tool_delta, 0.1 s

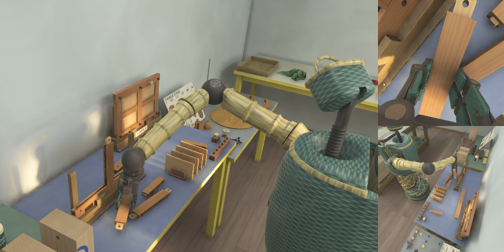R -182 934 1070, -14 99 8, 99 14 -2, 41. Base. Camera 995, 4 46 89, 100 -8 0

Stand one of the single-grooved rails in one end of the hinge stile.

R489507479513507489487 B500500500
